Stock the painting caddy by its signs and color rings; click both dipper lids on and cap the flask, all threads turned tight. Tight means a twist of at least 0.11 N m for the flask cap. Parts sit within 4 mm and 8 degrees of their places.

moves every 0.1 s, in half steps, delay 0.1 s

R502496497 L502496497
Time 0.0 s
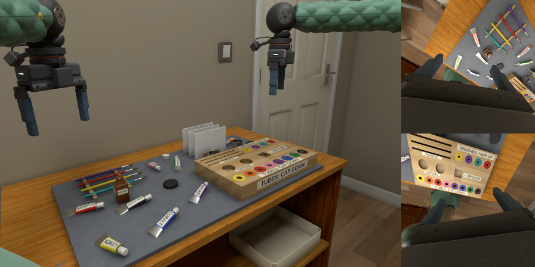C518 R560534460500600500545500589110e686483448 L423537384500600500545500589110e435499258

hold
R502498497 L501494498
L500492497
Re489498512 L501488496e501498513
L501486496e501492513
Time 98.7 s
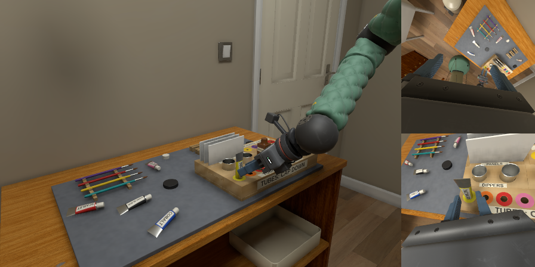C518 R528576409436561547560501580035e643492467 L423447384500600500545500589110e435409258

R486416482492488487500
R452440484486476475500
R426462483479466465500
R410488481478460456500
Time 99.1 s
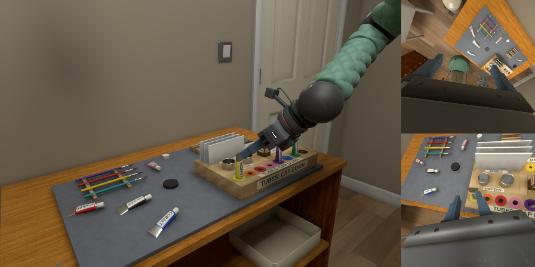C518 R523563406440572534549500587035e639484471 L423447383500600500545500589110e435409258

R410508481480458450500e397488516
R406516483483456445500e367492512
R409518482488456446500e353498504
R407518484491454444500e334504492
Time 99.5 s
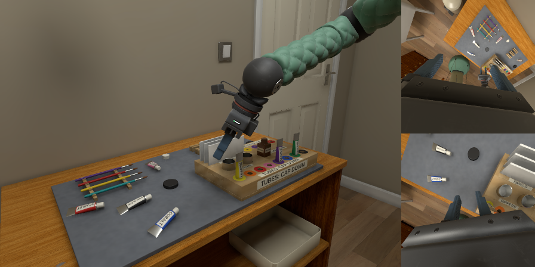C518 R503565403463593508521500598035e616482473 L422447384500600500545500589110e435409258

R409518485495454442500e322508479
R412514488501456441500e319508466
R411514489505454442500e308504451
R412514492511454444500
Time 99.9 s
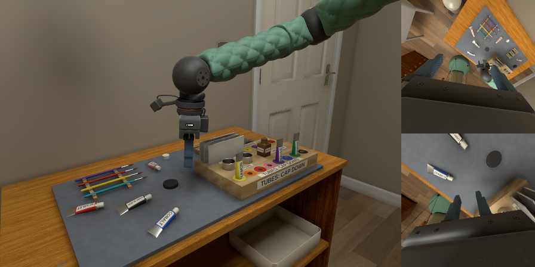C518 R484569401503600501488500599035e579482467 L423447384500600500545500589110e435409258

R411512496515454446500
R411514496519456447500
R418520500522460454500
R431528499522466464500
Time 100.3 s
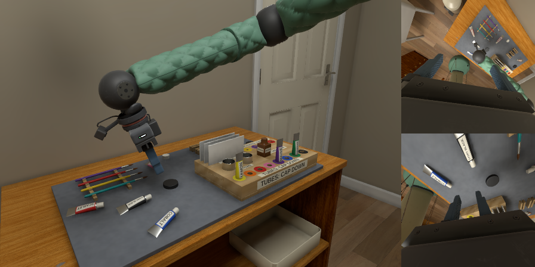C518 R465573401538591517457501590035e544482450 L422447384500600500545500589110e435408258

R452536502519474474500
R472540501513484485500
R489538502506492495500
R499526502e479516475
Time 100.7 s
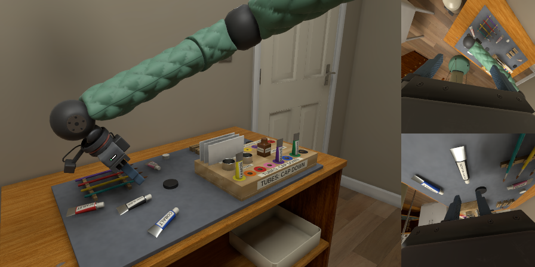C518 R455580401549581533443500582035e531486439 L422447383500600500545500589110e435408258

hold
hold
hold
hold
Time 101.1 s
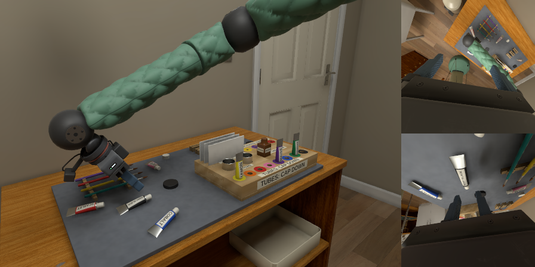C518 R455583401548581534443500582035e531485438 L423447383500600500545500589110e435408258

hold
R504498498
hold
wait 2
R504518498500500500497
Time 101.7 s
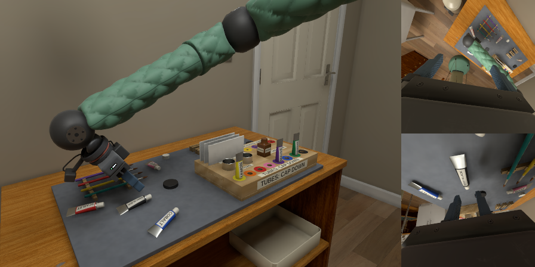C518 R455583401548581534443500582035e531486439 L423447383500600500545500589110e435408258

R504540498
R505550496501500498500
R501540496
R502532497
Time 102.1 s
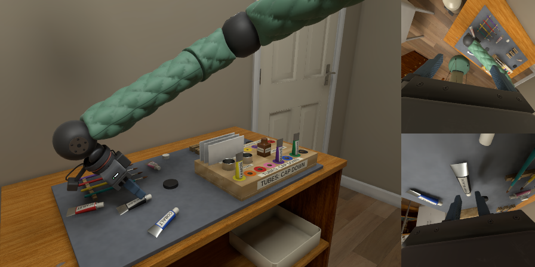C518 R456591401549581534443500582032e530491435 L423447384500600500545500589110e435408258

R503524500
R503512500
R501502498
hold
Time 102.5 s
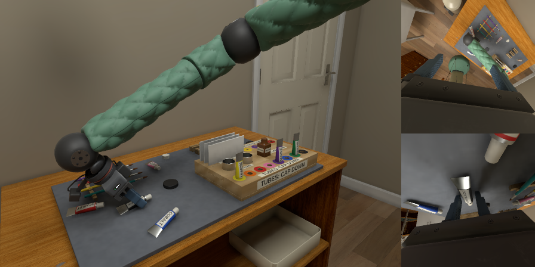C518 R456596401548581534443500582032e530493434 L423447383500600500545500589110e435408258

hold
R501498498500500500497
hold
hold
R501496498500500500497
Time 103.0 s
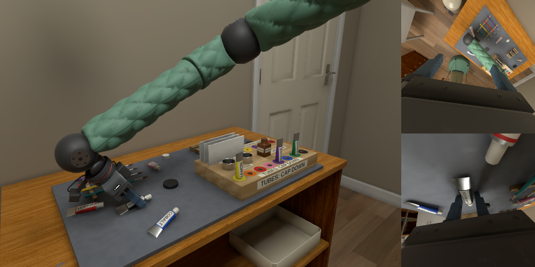C518 R456596401549581534443500582029e530493434 L423447383500600500545500589110e435408258

hold
R501498498500500500497
hold
R504496498500500500497
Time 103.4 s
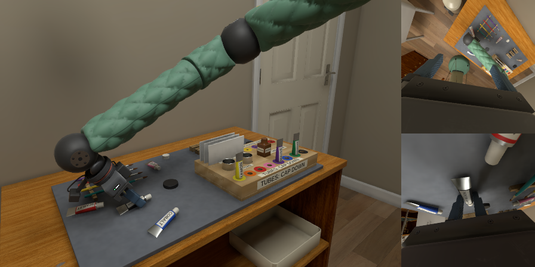C518 R456596401549581534443500582023e530493434 L423447383500600500545500589110e435408258

hold
hold
R501486498
R501466498e491488496
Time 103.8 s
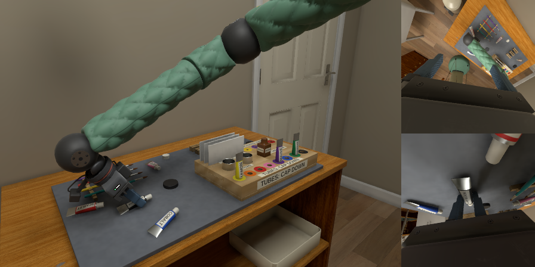C518 R456595401549581534443500582022e530493435 L423447384500600500545500589110e435408258

R510448503499502504500e504476515
R528436509495508511500e532474541
R554440517490516517500e566478566
R577446527485524524500e598480582
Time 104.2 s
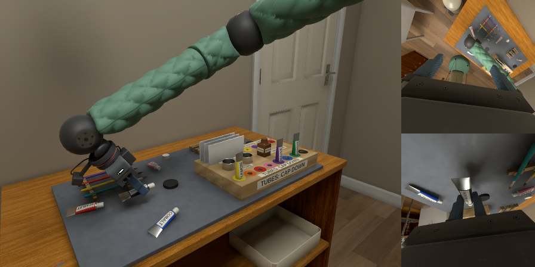C518 R461584403544585528447499585022e539486445 L422447383500600500545500589110e435408258

R592456533484528528500
R598464535485530531500
R598470535486530532500
R598472535486530532500
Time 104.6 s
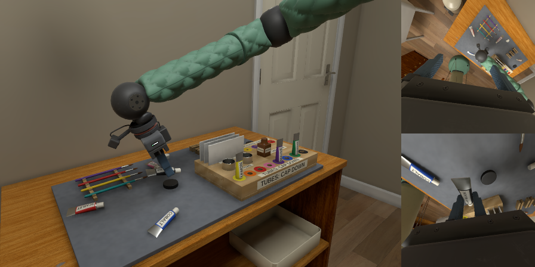C518 R480577410528595511466499594022e569482464 L423447384500600500545500589110e435408258

R597472537487530535500
R596472535491530536500e658476545
R594472537494530535500e658470535
R599472538496530536500e661464524
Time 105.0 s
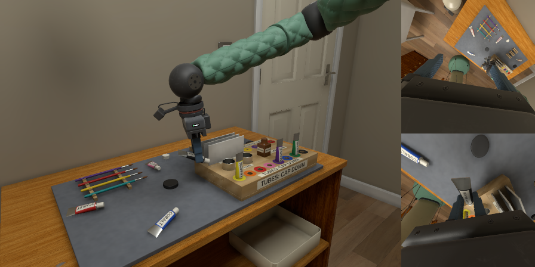C518 R500571418504600501487500599022e604476474 L423447384500600500545500589110e435408257

R599472541496530536500
R596468541498530536500
R594468542501530536500
R595470543503530537500
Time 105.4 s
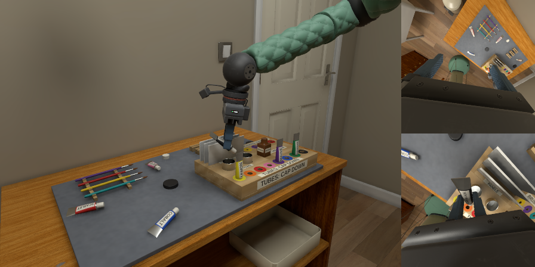C518 R521565427478597502509500600022e641466475 L423447384500600500545500589110e435409258

R595470543506530536500
R597468544508530536500
R597468544510528534500
R596468545512528534500
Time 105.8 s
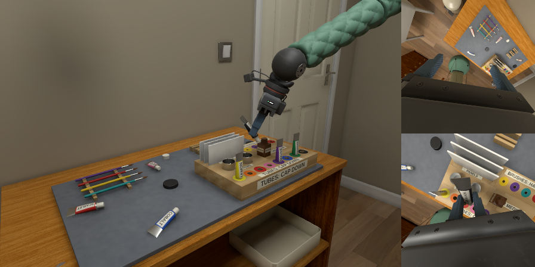C518 R540559437455588514530500595022e670452468 L423447384500600500545500589110e435409257

R600466549514530535500
R602466547516530536500e593434452
R602470547518530533500
R602476550519532531500
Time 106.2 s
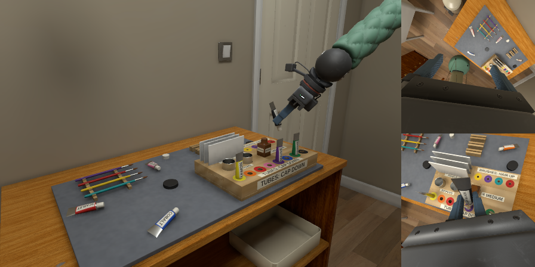C518 R561553447440573534550500587022e691437457 L423447384500600500545500589110e435409258

R600494549520530530500
R596516546521528528500
R578544535519522524500
R547570520511514515500
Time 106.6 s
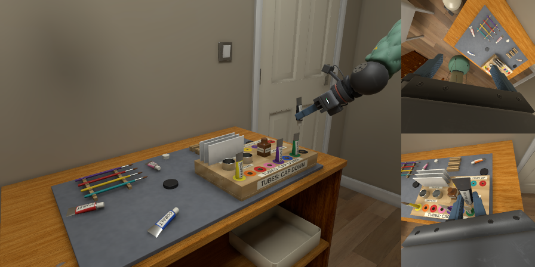C518 R581556457437554555566500575022e698434452 L423447383500600500545500589110e435409258

R517580507505506506500
R504574501
R500558497
R501538496
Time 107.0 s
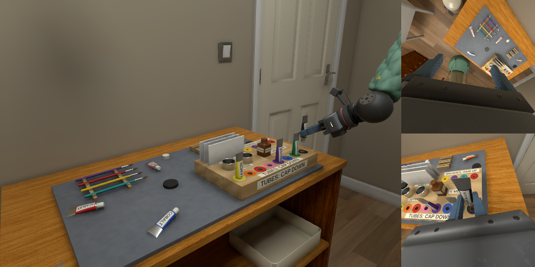C518 R583572458436551558568501574022e687444460 L422448384500600500545500589110e435409258

R502520494
R504506495
hold
R501498498
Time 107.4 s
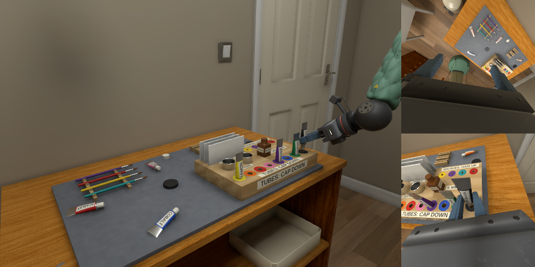C518 R583575458437551558568500574022e685446461 L423447383500600500545500589110e435409258

hold
hold
hold
R500496497
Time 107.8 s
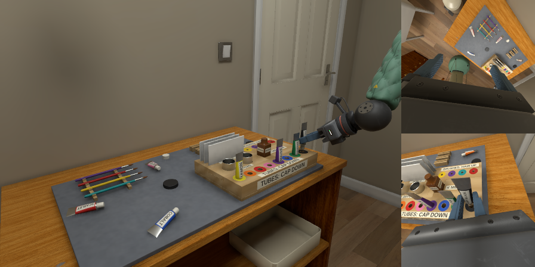C518 R583575458437551558568500574022e685446461 L423447384500600500545500589110e435409258

hold
hold
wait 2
R501504498
R504512498
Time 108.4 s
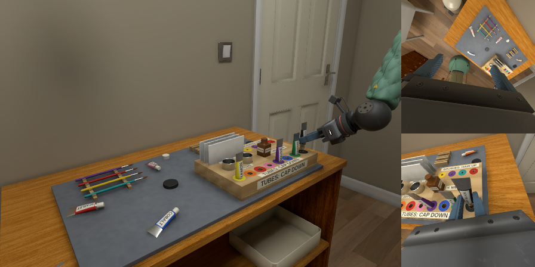C518 R583575458437551558568500574022e684446461 L423447384500600500545500589110e435409258

R504514498
R502512497
R501512498
R501514498
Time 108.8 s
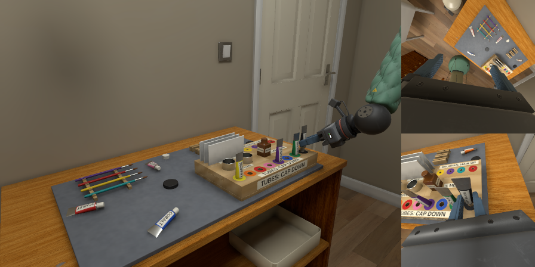C518 R583579458437551558568500574022e682448463 L423447384500600500545500589110e435409258

R500514497
R501512496
R502506497
hold
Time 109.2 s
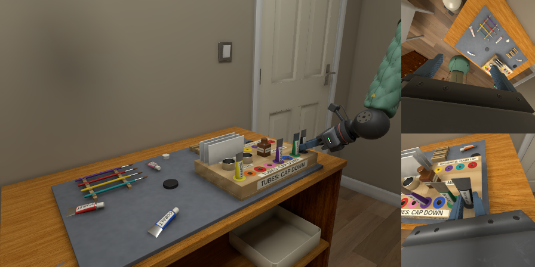C518 R583582458437551558568501574022e679450464 L423447384500600500545500589110e435409258

R501498498
hold
R500498497502500501513
hold
hold
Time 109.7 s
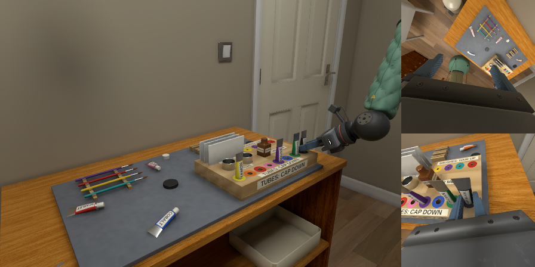C518 R583582458436551558568500574033e679451464 L423447384500600500545500589110e435409258

hold
hold
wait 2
R514486488
R526474475
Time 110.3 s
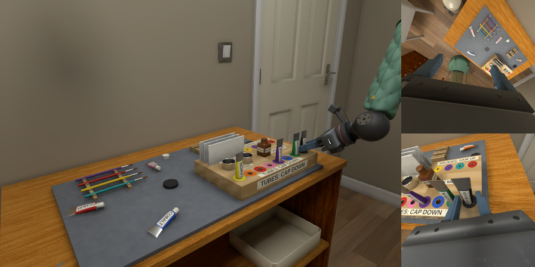C518 R583582458436551558568500574035e680450464 L423447384500600500545500589110e435409258

R538460466498500499500
R534446468498502499500
R517428487495506494500
R495420511489512487500
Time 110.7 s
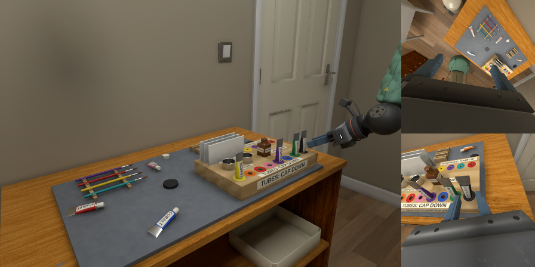C518 R590574452438552558568501573035e689442459 L423447384500600500545500589110e435409258

R475436534481520481500
R461464546475526479500
R454482553471528479500e477498515
R455496554468528479500
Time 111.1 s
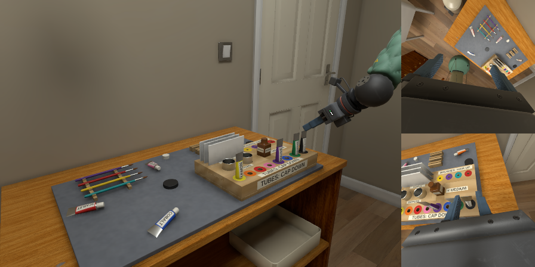C518 R584563460454568558579500562035e693435456 L423447383500600500545500589110e435409258

R456508552467530478500
R454512553465532480500
R451512553461534482500
R450512555459534482500
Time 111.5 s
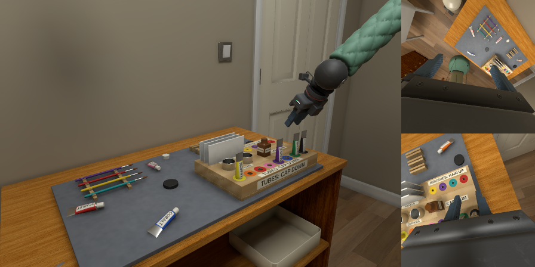C518 R574565472477586546590501543035e685440461 L423447384500600500545500589110e435409258

R445512559455536484500
R439512559452538487500
R435514559450540490500
R433512560449538492500
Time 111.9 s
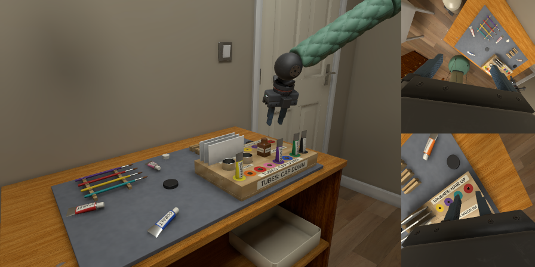C518 R562568485496598519598501518035e671450468 L423447384500600500545500589110e435409258

R429510562445540497500
R428506561447540501500
R426506560449540505500
R426506560450538508500
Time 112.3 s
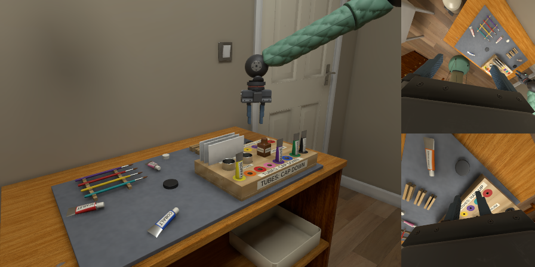C518 R547571499498598481599500489035e654460473 L423447384500600500545500589110e435409257

R427512558452536512500e389564515
R434520553458534514500
R445528544468528514500
R462536532476520509500
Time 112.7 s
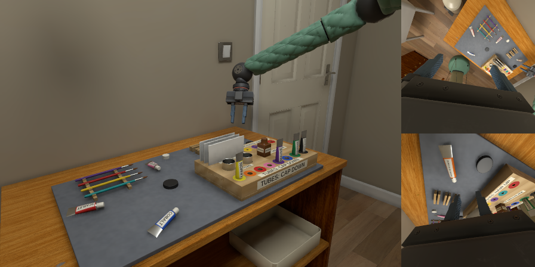C518 R532575512482586453593500464035e637471475 L423447384500600500545500589110e435409257

R479536515488510506500
R492530504496506502500
R501516498
hold
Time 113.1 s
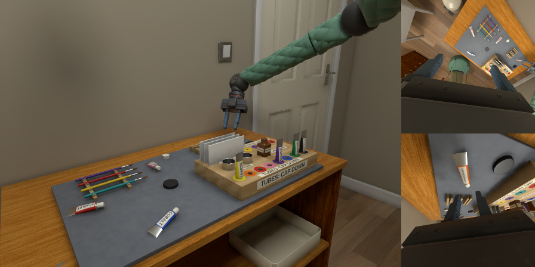C518 R527582515475581447591500458035e631477474 L423447384500600500545500589110e435409257

hold
hold
R499518494500500500497
R498540493
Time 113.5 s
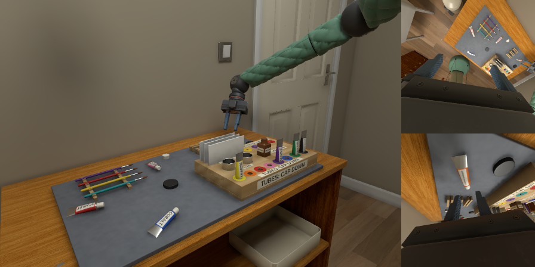C518 R528583515475581447590500457035e630478474 L423447384500600500545500589110e435409257

R498550493
R500542497
R502534497e456532492
R501524496
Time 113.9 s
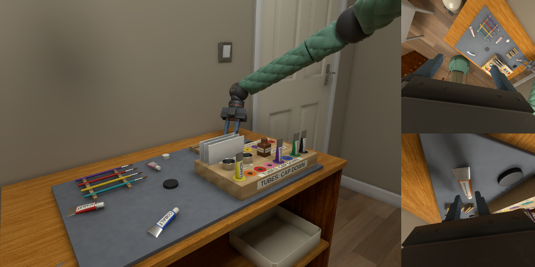C518 R527593515475581447591500458032e626483473 L423447384500600500545500589110e435409257

R502510497
R502500497
hold
hold
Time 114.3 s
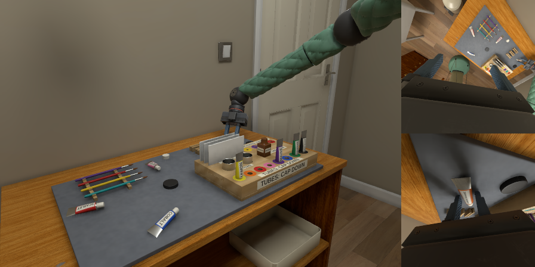C518 R527596515475581447590500457032e625484473 L423447384500600500545500589110e435409257

hold
hold
hold
R501494496
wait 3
R501496498500500500497
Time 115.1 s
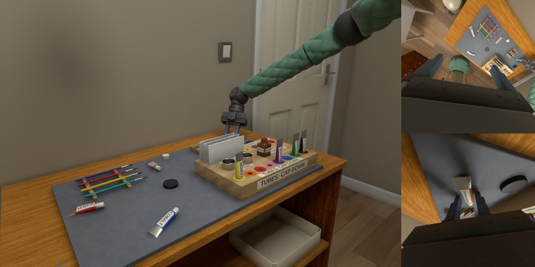C518 R527596514475581447590500457032e625484473 L423447384500600500545500589110e435409257

hold
hold
R502494497500500500497
hold
